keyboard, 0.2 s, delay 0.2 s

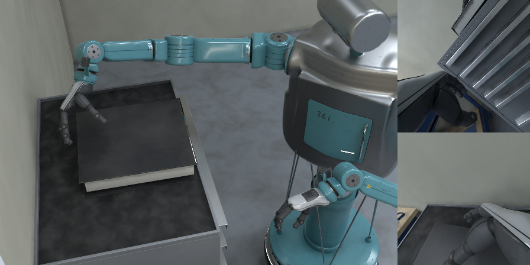R -341 930 1061, 44 57 -70, -88 41 -22, 96, tips 15 -12 123, 21 106 124, 4 106 125. L 224 1189 924, -35 92 -20, 86 40 31, 47, tips 15 -16 124, 21 -78 126, 4 -78 125. Camera 2011, -2 67 75, 100 3 0

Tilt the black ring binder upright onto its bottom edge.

R> d1 f21 w1
